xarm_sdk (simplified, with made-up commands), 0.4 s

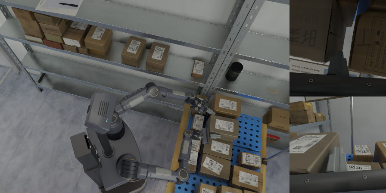R 746 -204 994, 90 -43 6, -43 -90 1, 0. L 800 -33 999, 61 -72 -33, 74 67 -7, 0. Base. Camera 3 -500 2583, 20 44 -87, 92 -38 2
right.set_servo_cartesian([745.6, -203.6, 993.5, 9.7, -86.7, 144.9])
right.set_gripper_position(0)
left.set_servo_cartesian([799.7, -33.3, 999.4, -168.2, 70.1, 143.2])
left.set_gripper_position(0)
base.move(0.0, 0.0, 0.0)

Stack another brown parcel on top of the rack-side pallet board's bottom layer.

right.set_servo_cartesian([747.1, -200.8, 994.0, 9.5, -86.7, 145.1])
right.set_gripper_position(3)
left.set_servo_cartesian([756.7, -3.1, 1010.7, -168.0, 70.1, 143.2])
